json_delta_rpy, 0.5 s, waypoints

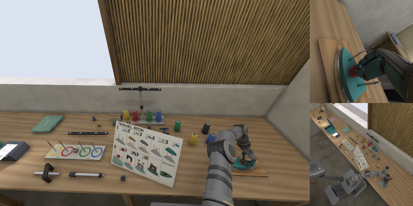R 423 -385 852, 0 0 -100, -85 -53 0, 4, tips 13 32 103, 18 49 105, 3 49 105. Base. Camera 27 162 1574, 80 3 -59, 4 -100 0

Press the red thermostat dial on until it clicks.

{"arm": {"position": {"x": -0.6, "y": 0.2, "z": -10.5}, "grip": 0.10, "thumb": {"thumb_x": 0.0, "thumb_y": -3.3, "thumb_z": 1.6}, "index": {"index_x": 0.3, "index_y": 0.1, "index_z": 0.4}, "middle": {"middle_x": 0.0, "middle_y": 1.4, "middle_z": 0.6}}, "base": {"forward": 0.0, "left": -0.2, "turn_left": 0.0}}
